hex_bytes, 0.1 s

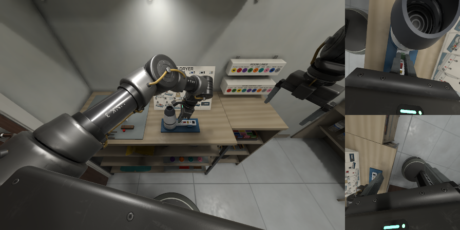R 396 300 281, 0 100 0, 52 0 -86, 110. L 46 566 453, -31 95 0, 1 0 100, 11. Base. Camera 641, 0 76 65, 100 0 0

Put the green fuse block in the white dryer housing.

8008008008008008000007F880A810800800800ECE800800800
